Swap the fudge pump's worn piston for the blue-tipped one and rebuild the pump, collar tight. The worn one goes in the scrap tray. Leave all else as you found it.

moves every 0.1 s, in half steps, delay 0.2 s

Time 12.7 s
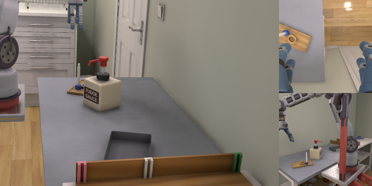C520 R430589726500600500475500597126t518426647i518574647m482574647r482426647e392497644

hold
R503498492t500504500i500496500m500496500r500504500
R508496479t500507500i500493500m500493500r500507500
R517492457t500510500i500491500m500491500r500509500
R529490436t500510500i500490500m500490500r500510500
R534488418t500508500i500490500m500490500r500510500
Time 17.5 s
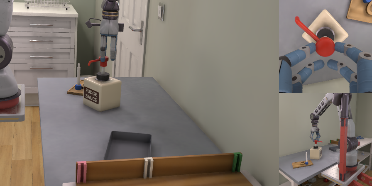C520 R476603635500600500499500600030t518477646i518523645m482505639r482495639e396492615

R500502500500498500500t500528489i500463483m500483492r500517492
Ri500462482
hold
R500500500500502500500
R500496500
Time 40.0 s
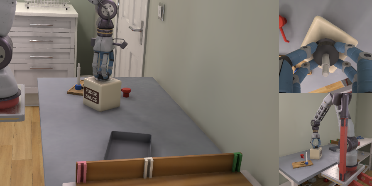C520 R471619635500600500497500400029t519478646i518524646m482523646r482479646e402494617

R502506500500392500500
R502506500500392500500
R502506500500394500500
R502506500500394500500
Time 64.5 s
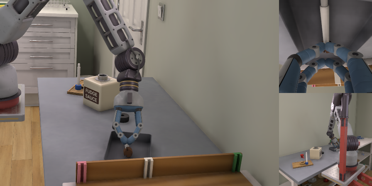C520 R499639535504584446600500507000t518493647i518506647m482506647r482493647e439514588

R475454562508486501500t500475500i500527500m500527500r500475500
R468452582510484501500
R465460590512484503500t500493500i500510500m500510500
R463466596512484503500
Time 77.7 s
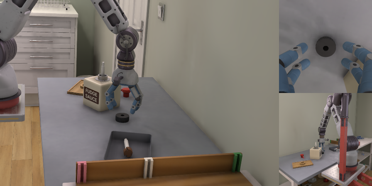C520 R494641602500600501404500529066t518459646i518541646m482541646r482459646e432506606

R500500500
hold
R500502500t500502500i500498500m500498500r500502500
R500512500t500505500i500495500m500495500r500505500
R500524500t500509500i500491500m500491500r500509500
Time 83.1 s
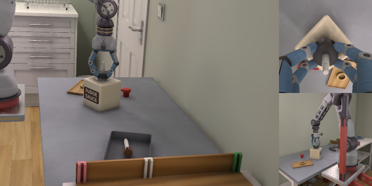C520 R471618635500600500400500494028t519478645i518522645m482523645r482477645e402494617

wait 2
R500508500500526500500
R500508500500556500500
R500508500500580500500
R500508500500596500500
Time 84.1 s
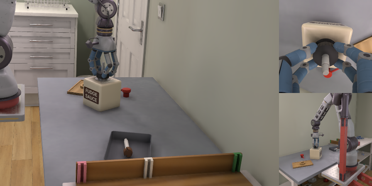C520 R471618635500600500435500576028t519478645i518523645m482523645r482477645e402494617

R500508500500606500500
R500508498500608502500
R500508498502608502500
R500508498502606500500
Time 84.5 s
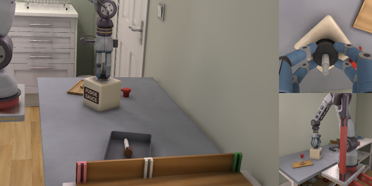C520 R471618635500600500508500600028t519478645i518523645m482523645r482477645e402494617

R500508498500606500500
R500508498500608500500
R500508498500608500500
R500508498500606500500
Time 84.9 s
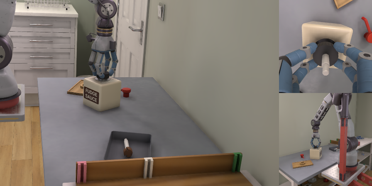C520 R471618635500600500582500558028t519478645i518523645m482523645r482477645e402494617

R500508498500606502500
R500508498500608500500
R500508498500608500500
R500508498500606500500i501474490m501475491r501526490
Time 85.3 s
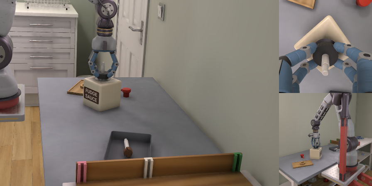C520 R471619635500600500600500494028t519478645i518522645m482523645r482477645e402494617

R500508498500606500500
R500508498500608500500
R500508498500608500500
R500508498500606500500
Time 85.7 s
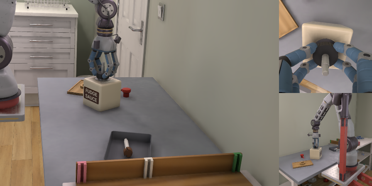C520 R472619635500600500559500419028t519478645i518522645m482523645r482477645e402494617

R500508498500606500500
R500508498500608500500
R500508498500608502500
R500508498502606502500
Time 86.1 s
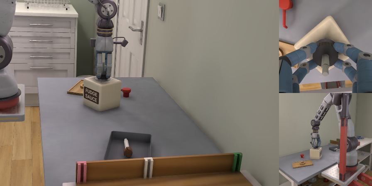C520 R472619635500600500485500401028t519478645i518522645m482523645r482477645e402494617

R500510498500606500500i501474489m501474490r501526490
R500508498500604500500
R500508500500590500500
R500508500500570500500
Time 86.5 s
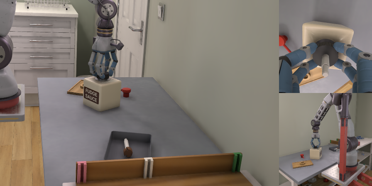C520 R472619635500600500427500431028t519478645i518522645m482523645r482477645e402494617

R500508500500540502500
R500508498500516502500
hold
Ri501474490m501474490r501526490
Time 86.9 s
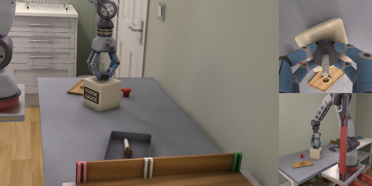C520 R471619635500600500409500459028t519478645i518522645m482523645r482477645e402494617

R500508500t500513495i501480493m501480493r501520493
R500504500t500505498i500493498m500493498r500507498
R500502502t500499500i500500501m500500501r500500501
R500502502i500501500m500501500r500499500
hold
R500498500t500499500
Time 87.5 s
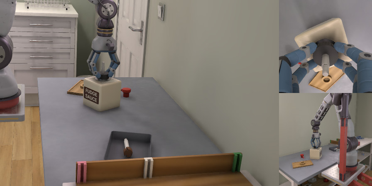C520 R472619635500600500409500459033t519476645i518525646m482525646r482475646e402494617

R498494500500496500500t500497500i500502500m500502500r500498500
R500494500500474500500t500493500i500507500m500507500r500493500
R500496502500448500500t499491501i500508501m500508501r500492501
R500500500500422500500t499494501m500505501r500494501
R500500500500404500500t500498501i500502501r500498501
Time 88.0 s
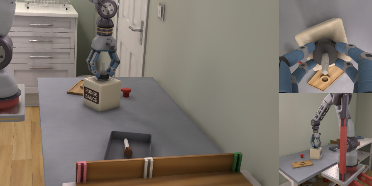C520 R471618635500600500415500448042t519471646i518529646m482529646r482471646e402494617

R500500500500396500500
R500500500500394498500
R500500500500394498500
R500500500500394500500
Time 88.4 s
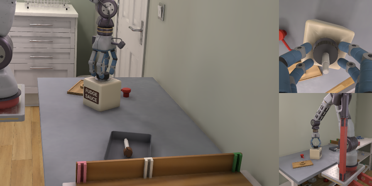C520 R471618635500600500469500405049t519467647i518533647m482533647r482467647e401493617

R500500500500394500500
R500500500500394500500
R500500500500394500500
R500500500500394500500
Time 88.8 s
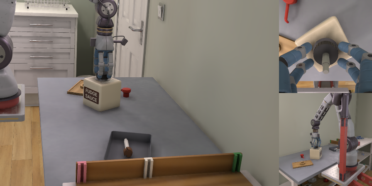C520 R471618635500600500553500415049t519467647i518533647m482533647r482467647e401493617

R500500500500394500500
R500500500500394500500
R500500500500394500500
R500500500500394500500
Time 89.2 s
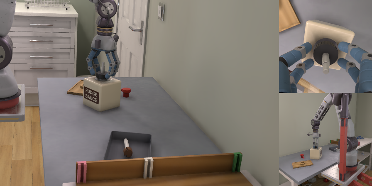C520 R471618635500600500595500468049t519467647i518533647m482533647r482467647e401493617

R500500500500394500500
R500500500500394500500
R500500500500394498500
R500500500500394498500
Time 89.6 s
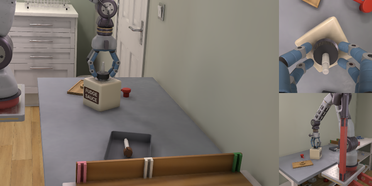C520 R471618635500600500590500544049t519467647i518533647m482533647r482467647e401493617

R500500500498394500500
R500500500498394500500
R500500500500396500500
R500500500500396500500
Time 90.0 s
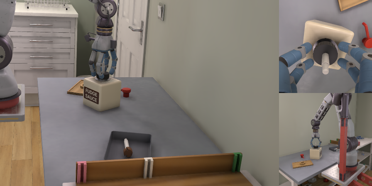C520 R471618635500600500532500595049t519467647i518533647m482533647r482467647e401493617

R500500500500394500500
R500500500500394500500
R500500500500394500500
R500500500500394500500
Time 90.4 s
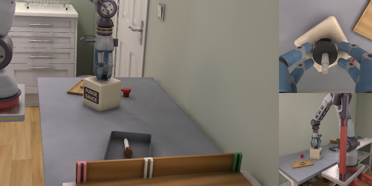C520 R471618635500600500457500590049t519467647i518533647m482533647r482467647e401493617

R500500500500394500500
R500500500500396498500
R500500500500412498500
R500500500498432500500
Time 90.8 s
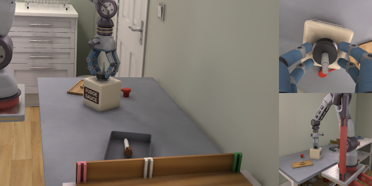C520 R471618635500600501403500525049t519467647i518533647m482533647r482467647e401493617

R500500500498460500500
hold
R500500500
hold
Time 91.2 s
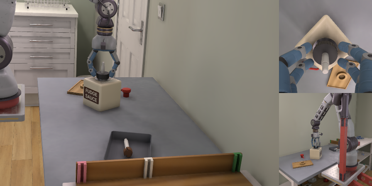C520 R471618635500600500400500492049t519467647i518533647m482533647r482467647e401493617

Rt500502500i500498500m500498500r500502500
R500502500t500505500i500494500m500495500r500506500
R502506500500502500500t500509500i500491500m500492500r500509500
Rt500510500m500490500r500511500
R500502500500500500500t500505500i500494500m500495500r500506500
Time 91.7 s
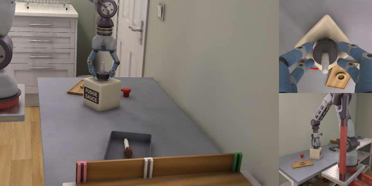C520 R471618635500600500400500493042t519471647i518529647m482530647r482471647e402494617

Rt500501500i500498500m500499500r500501500
Rt500509497i500487496m500489496r500512496
Rt500517494i500476491m500478492r500523491
Rt500522491i500469486m500471487r500531486
R500504500m500472489
R500508500500504500500
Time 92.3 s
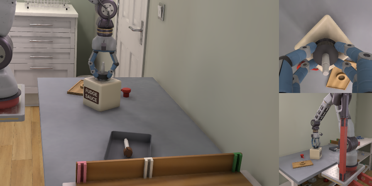C520 R471619635500600500400500493030t519478646i518524646m482523646r482477646e402494617

R500508498500526500500i500470488r500528488
R500508498502552500500m500474489
R500508498502578500500
R500508498500596502500
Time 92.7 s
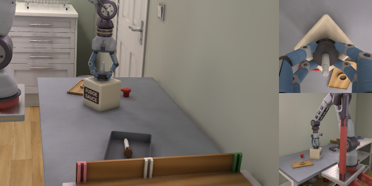C520 R472619635500600500401500511029t520478646i518524646m482522645r482479646e402494617

R500508500500606502500
R498508500500608500500
R498508500500608500500
R498508500502606500500
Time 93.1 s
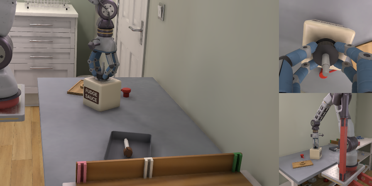C520 R472619635500600500427500568029t520478646i518524646m482522645r482479646e403494617

R498508500502606500500
R498508500500608500500
R498508500500608502500
R498508500502608500500
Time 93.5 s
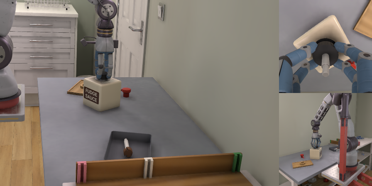C520 R472619635500600500496500600029t520478646i518524646m482522645r482478646e402494617

R498508500500608500500
R498508502500608500500
R498508502500606500500
R500508502502606500500
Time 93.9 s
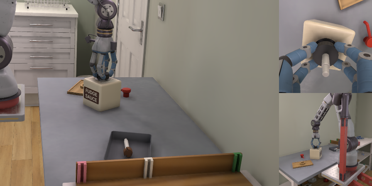C520 R472619635500600500575500567029t520478646i518524646m482522645r482478646e403494617

R500508502502608500500
R500508502500608500500t498520492i501470488m501474490r501528488
R500508502500608500500i501470488m501474490r501528488
R500508502500608500500i501470488m501474490r501528488
